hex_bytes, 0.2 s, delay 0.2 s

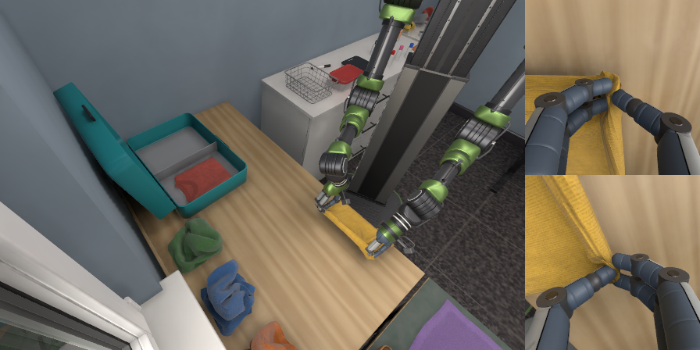R 264 875 570, -22 96 -17, -91 -27 -33, 0, tips 0 -5 141, 12 8 144, -12 6 144. L 405 875 393, -22 96 -17, -85 -27 -46, 0, tips 0 7 142, 12 -9 144, -12 -9 145. Base. Camera 942, 3 77 64, 100 -3 0

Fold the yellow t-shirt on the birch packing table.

7FA7FE7FB800800800FFF8008008008008008008008008007FA7FE7FA800800800FFF800800800800800800800800800A306FF800
